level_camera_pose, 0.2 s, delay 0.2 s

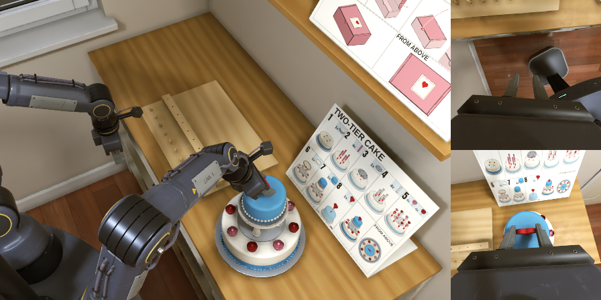R 93 963 648, 52 82 25, 43 0 -90, 41. L -326 1026 797, 0 100 0, 33 0 -94, 29. Base. Camera 1238, -1 78 62, 100 1 0
R523741412552582525543500410041 L419757449500600500533500406029 B500500500

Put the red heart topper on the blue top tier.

R523741412552582525544500410056 L419757449500600500533500406079
